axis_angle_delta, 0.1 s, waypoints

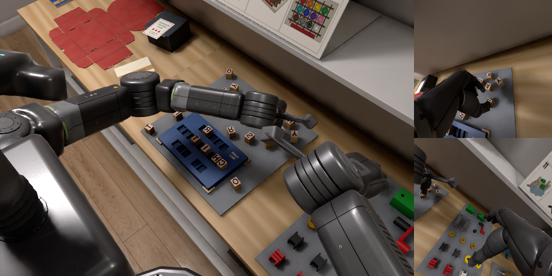R 434 -212 1031, 0 0 -100, 100 0 0, 96, tips 15 -12 123, 21 106 124, 4 106 125, -13 107 122, -28 104 102. L 559 55 855, 0 0 -100, -86 -51 0, 14, tips 15 -27 124, 15 -67 125, 6 -43 74, -10 -40 66, -21 -39 59. Base. Camera 115 -338 1612, 32 52 -79, 77 -63 -11

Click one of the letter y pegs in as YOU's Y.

right position: -0.1 0.1 0.1; rotation: 0.01 -0.97 0.24 0.1
left position: 4.0 -1.4 -0.5; rotation: -0.02 0.01 1.00 7.8; gripper: 1.5; thumb: 0.0 0.0 0.0; index: 0.0 0.1 0.0; middle: 0.0 0.0 -0.1; ring: 0.0 0.0 0.0; little: 0.0 0.0 0.0
base: 0.0 0.0 0.0
